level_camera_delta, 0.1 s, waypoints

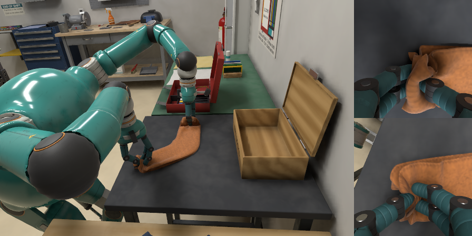R -154 469 569, 11 99 5, 90 -12 42, 0, tips 0 -7 146, 12 6 147, -12 8 147. L 11 475 797, -1 100 -9, -12 -9 -99, 0, tips 0 12 145, 12 -5 147, -12 -4 146. Base. Camera 1343, -4 50 87, 100 9 0

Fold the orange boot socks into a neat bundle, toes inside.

R519454509499500501500t500531480i500476487m500475486 L500501500493500501500t500470483i500525486m500523487 B500500500
